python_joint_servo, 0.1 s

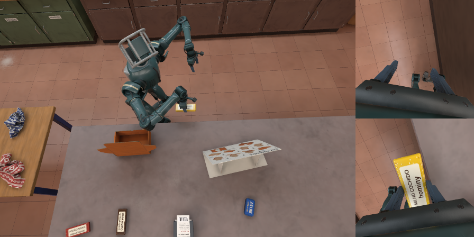R joints 105 43 -78 103 -80 103 45, 451 -172 139, 14 4 -99, 30 -96 0, 57. L joints 126 65 -106 130 -82 87 63, 378 244 89, 27 0 -96, 0 -100 0, 85. Torso joints 302. Base. Camera 702 -801 1414, -19 37 -91, 93 38 -4
right.servo_j([1.832, 0.747, -1.360, 1.794, -1.390, 1.800, 0.785])
right.gripper.move(0.057)
left.servo_j([2.206, 1.141, -1.845, 2.270, -1.423, 1.520, 1.100])
left.gripper.move(0.085)
torso.move(0.302)
base.move(0.000, 0.000, 0.000)

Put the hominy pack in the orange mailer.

right.gripper.move(0.048)
left.servo_j([2.206, 1.139, -1.845, 2.270, -1.423, 1.520, 1.100])
base.move(-0.061, -0.021, 0.029)
